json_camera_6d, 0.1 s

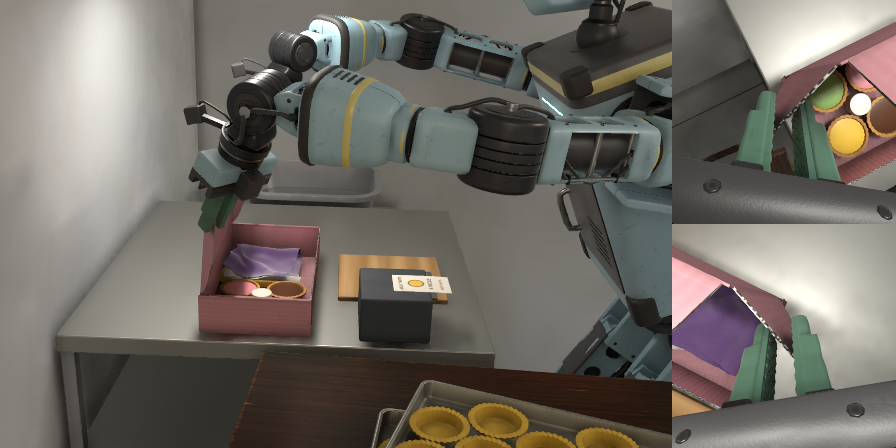R -166 -136 1446, -41 91 8, -59 -33 74, 14. L -177 -6 1092, -39 73 56, 64 -23 74, 15. Base. Camera 580, 3 -94 -35
{"right": {"position": [-0.166, -0.136, 1.446], "rotation": [-0.698, -0.256, -0.669, -0.589, -0.327, 0.739], "gripper": 0.014}, "left": {"position": [-0.177, -0.006, 1.092], "rotation": [-0.664, -0.646, 0.376, 0.637, -0.226, 0.737], "gripper": 0.015}, "base": [0.000, 0.000, 0.000]}

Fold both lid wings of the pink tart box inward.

{"right": {"position": [-0.166, -0.136, 1.446], "rotation": [-0.697, -0.256, -0.670, -0.590, -0.326, 0.738], "gripper": 0.013}, "left": {"position": [-0.177, -0.006, 1.093], "rotation": [-0.661, -0.648, 0.379, 0.639, -0.222, 0.736], "gripper": 0.014}, "base": [0.000, 0.000, 0.000]}
